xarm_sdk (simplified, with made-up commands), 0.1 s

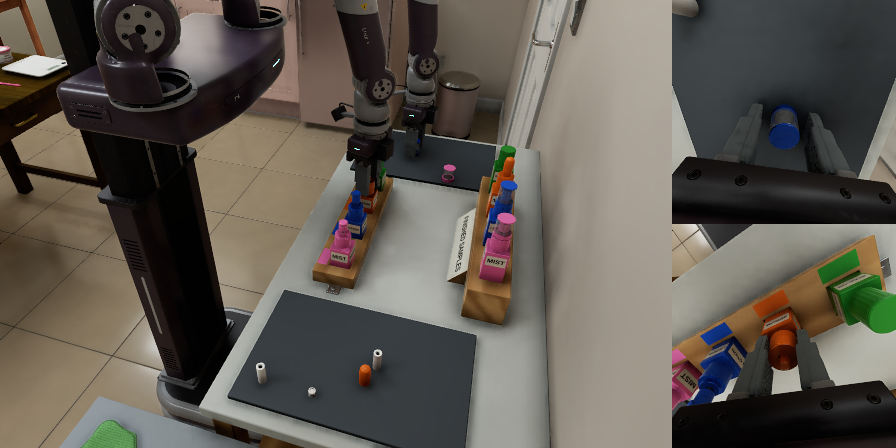R 350 47 78, -1 0 -100, 32 95 -1, 28. L 407 335 23, 0 0 -100, 18 98 0, 47. Base. Camera 524 -780 646, -22 75 -62, 96 29 1
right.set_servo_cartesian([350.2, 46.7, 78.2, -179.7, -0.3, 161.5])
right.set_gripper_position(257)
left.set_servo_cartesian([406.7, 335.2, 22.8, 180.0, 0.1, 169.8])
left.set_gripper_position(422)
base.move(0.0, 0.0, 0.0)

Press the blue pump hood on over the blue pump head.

right.set_servo_cartesian([349.9, 45.9, 76.5, -179.6, -0.2, 136.3])
right.set_gripper_position(177)
left.set_servo_cartesian([406.9, 335.1, 22.8, 180.0, 0.1, 169.8])
base.move(0.1, 0.0, 0.0)
